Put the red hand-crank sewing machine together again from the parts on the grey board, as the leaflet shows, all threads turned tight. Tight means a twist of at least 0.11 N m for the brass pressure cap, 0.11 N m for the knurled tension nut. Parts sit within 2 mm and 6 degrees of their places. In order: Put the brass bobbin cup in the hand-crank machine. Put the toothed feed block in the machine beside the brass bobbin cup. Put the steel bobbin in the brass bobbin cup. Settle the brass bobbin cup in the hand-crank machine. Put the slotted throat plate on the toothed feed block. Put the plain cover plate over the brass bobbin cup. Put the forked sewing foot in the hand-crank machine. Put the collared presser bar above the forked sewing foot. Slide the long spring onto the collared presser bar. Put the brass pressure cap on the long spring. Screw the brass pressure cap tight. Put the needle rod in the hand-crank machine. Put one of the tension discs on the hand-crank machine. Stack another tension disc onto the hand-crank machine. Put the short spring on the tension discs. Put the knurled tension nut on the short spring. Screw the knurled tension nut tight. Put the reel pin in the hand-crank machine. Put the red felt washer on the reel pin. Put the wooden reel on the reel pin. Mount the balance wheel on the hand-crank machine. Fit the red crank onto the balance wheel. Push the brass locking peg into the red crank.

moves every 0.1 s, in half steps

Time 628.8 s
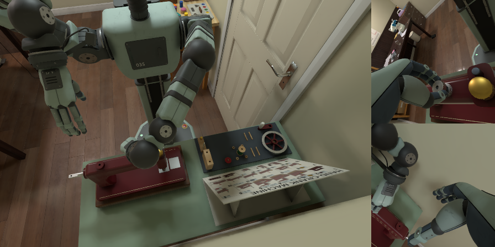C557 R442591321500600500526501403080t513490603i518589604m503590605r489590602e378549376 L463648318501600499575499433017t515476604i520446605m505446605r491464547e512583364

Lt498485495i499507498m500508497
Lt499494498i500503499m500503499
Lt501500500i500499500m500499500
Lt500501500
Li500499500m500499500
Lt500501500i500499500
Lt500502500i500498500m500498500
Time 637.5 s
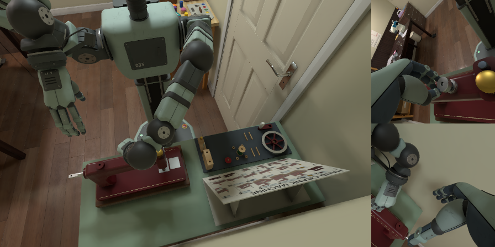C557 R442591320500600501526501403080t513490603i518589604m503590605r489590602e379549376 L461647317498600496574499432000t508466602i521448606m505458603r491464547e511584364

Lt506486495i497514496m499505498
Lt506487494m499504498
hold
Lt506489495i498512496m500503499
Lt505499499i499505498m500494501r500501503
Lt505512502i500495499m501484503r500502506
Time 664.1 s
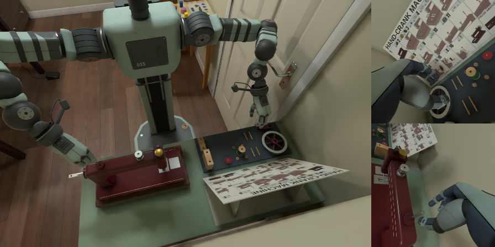C557 R430634310505600505583499444015t512520605i513559606m505537562r491534555e356580367 L575663365500600500459501591034t513484605i520437606m505438605r491466555e587617448

R499488503491500508500
R501492502493500504500
hold
hold
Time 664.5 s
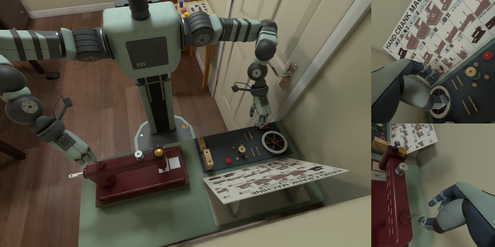C557 R431633310501600500583499444015t512520605i513559606m505537562r491534555e357579367 L575663365500600500459501591034t513484605i520437606m505438605r491466555e587617448

hold
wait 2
Rt513505500i500509500m500500504r500500501
Rt533520494i501529497m498509527r500499513
Rt543537481i505548486m496545543r497521540
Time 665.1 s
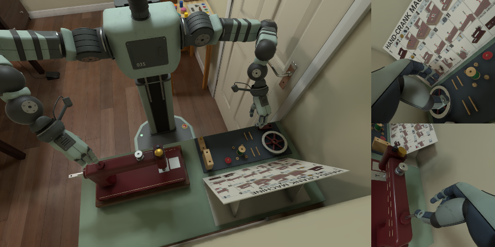C557 R431633310501600500583499444015t534529603i513576605m505538578r492532563e357579367 L575663365500600500459501591034t513484605i520437606m505438605r491466555e587617448

Rt532550468i508547480m498582526r495564540
Rt505552462i508533480m500584498r494583517
Rt494535472i506516488r496568491
Rt488518487i503508493r499532484
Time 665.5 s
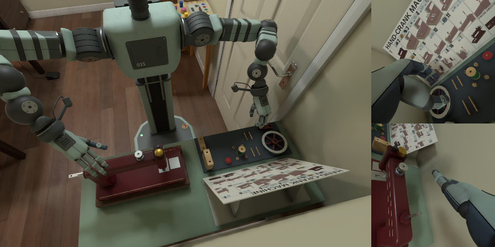C557 R431633310501600500583499444026t554584564i521618584m503626589r485613590e357579367 L575663365500600500459501591034t513484605i520437606m505438605r491466555e587617448

Rt492506497i502503496m500505494
R499500503t494503500i501502497r500506494
R501506502497500495500t497501500
R504514502491500489500m500501499
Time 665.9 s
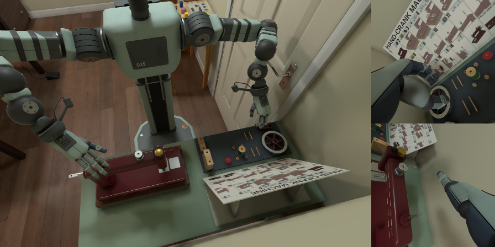C557 R431634310503600498583496444024t547587563i522619584m503628586r485621582e356580367 L575663365500600500459500591034t513484605i520437606m505438605r491466555e587617448

R504520502487500484500
R506524501488500482500
R506526501487500480500
R507528500486500478500
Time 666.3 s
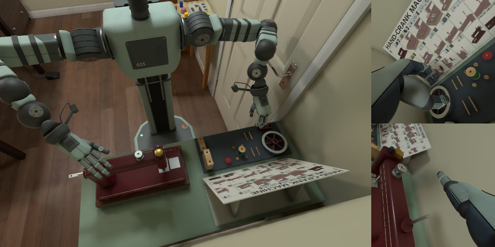C557 R433639309517598488581479445024t547587563i522619584m503629585r485622582e350589370 L575663365500600500459501591034t513484605i520437606m505438605r491466555e587617448

R509528499486500478500
R508528502487500480500
R506526501488500482500
R507524500486500483500
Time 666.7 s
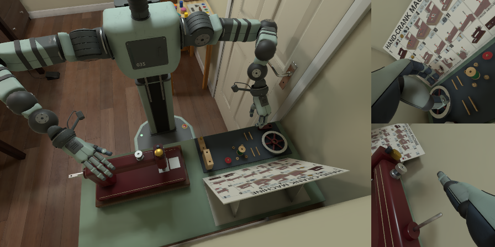C557 R435645309531593479576462448024t547587563i522619584m503629585r485622582e346598374 L575663365500600500459501591034t513484605i520437606m505438605r491466555e587617448

R506522501487500484500
R503518501492500488500
R501518502496500493500
R501520502498500497500
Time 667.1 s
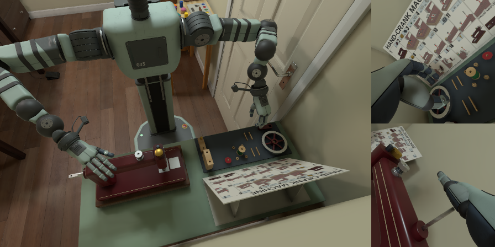C557 R436650308538589474573454450024t547587563i522619583m503629585r485622582e345602375 L575663365500600500459501591034t513484605i520437606m505438605r491466555e587617448

R499512503
hold
hold
R499500503
R499504503
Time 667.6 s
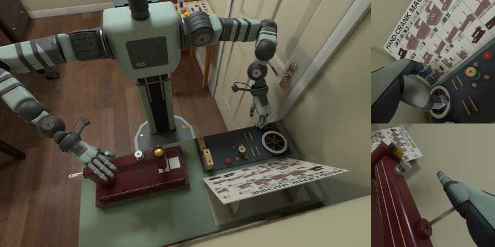C557 R436651309538589474573454450024t547587563i523619583m503629585r485622582e345603375 L575663365500600500459501591034t513484605i520437606m505438605r491466555e587617448

R500506500
R500508500
R499510503
R499510503
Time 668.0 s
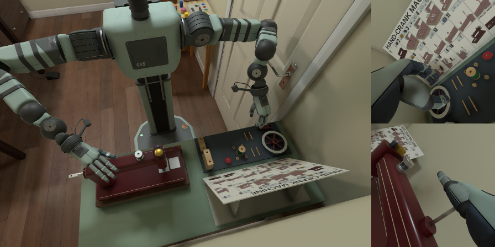C557 R437653308538589474573454450024t547587563i523619583m503629585r485622582e346603374 L575663365500600500459501591034t513484605i520437606m505438605r491466555e587617448

R498508501499500498500
R498508501
R499512503
R499514503
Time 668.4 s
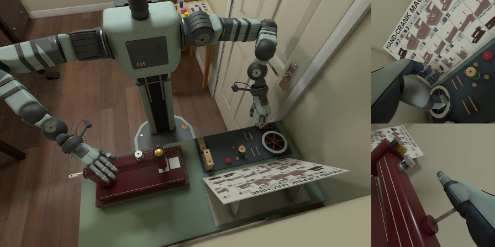C557 R437654308539588473573452451025t547587563i523620583m503629585r485622582e346603374 L575663365500600499459501591034t513484605i520437606m505438605r491466555e587617448

R499518503i500501499
hold
R497500499500500500500i500501498
R497498502502500499500i500502498
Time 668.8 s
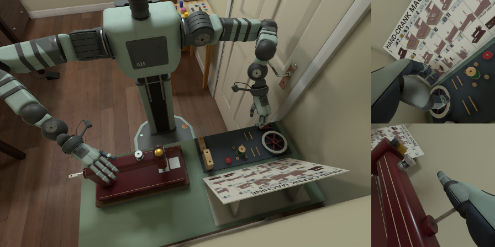C557 R437654308538588473573453451025t547587563i523620583m503629585r485622582e346602373 L575663365500600500459500591034t513484605i520437606m505438605r491466555e587617448

hold
Ri500501498
Ri500501498
hold
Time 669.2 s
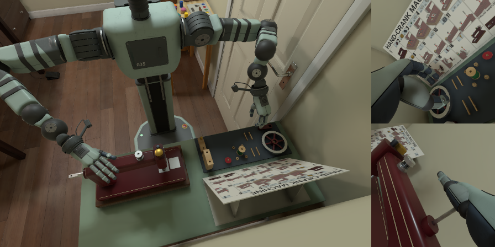C557 R437654308539588473573453450024t547587563i522619583m503629585r485622582e346603374 L575663365500600500459501591034t513484605i520437606m505438605r491466555e587617448

Ri500501499
R498490504i500502498
R496470505
R495458503503498501500i500502498
